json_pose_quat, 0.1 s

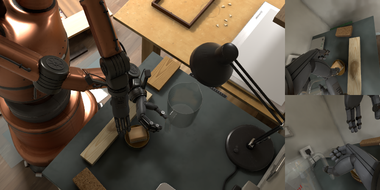R 667 52 998, 98 15 -15, 18 -97 18, 32, tips 13 16 104, 18 63 105, 3 59 105, -11 61 102. L 550 -35 1058, -18 17 -97, -74 63 25, 64, tips 13 -27 105, 19 -103 98, 4 -106 102, -12 -101 98. Camera 947 -447 2282, -27 37 -89, 79 61 1
{"right": {"position": [0.667, 0.052, 0.998], "rotation": [0.009, 0.749, 0.126, 0.651], "gripper": 0.032, "thumb": [0.013, 0.016, 0.104], "index": [0.018, 0.063, 0.105], "middle": [0.003, 0.059, 0.105], "ring": [-0.011, 0.061, 0.102]}, "left": {"position": [0.550, -0.035, 1.058], "rotation": [0.046, 0.416, -0.901, -0.116], "gripper": 0.064, "thumb": [0.013, -0.027, 0.105], "index": [0.019, -0.103, 0.098], "middle": [0.004, -0.106, 0.102], "ring": [-0.012, -0.101, 0.098]}}

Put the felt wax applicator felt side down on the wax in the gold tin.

{"right": {"position": [0.637, 0.047, 1.002], "rotation": [0.011, 0.749, 0.123, 0.650], "gripper": 0.036, "thumb": [0.013, 0.015, 0.104], "middle": [0.004, 0.063, 0.105], "ring": [-0.011, 0.063, 0.102]}, "left": {"position": [0.531, -0.035, 1.081], "rotation": [0.047, 0.418, -0.899, -0.116], "thumb": [0.013, -0.027, 0.104]}}
